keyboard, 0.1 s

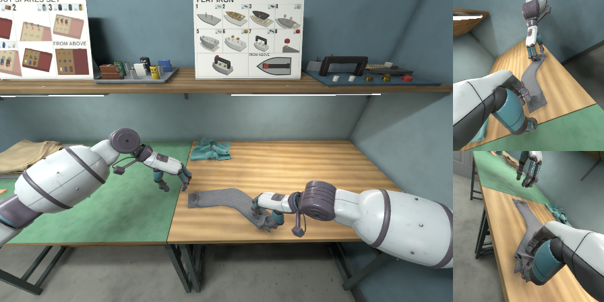R 149 603 361, -2 100 3, -71 -4 70, 37, tips 22 33 151, 30 89 154, 6 92 153. L -207 525 456, 3 100 1, -99 3 -15, 44, tips 21 -26 153, 30 -91 155, 6 -90 155. Base. Head 0 37. Camera 1403, 0 60 80, 100 0 0

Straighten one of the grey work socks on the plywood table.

R> a1 w1 x10 thumb 0 2 0 middle 0 -2 0
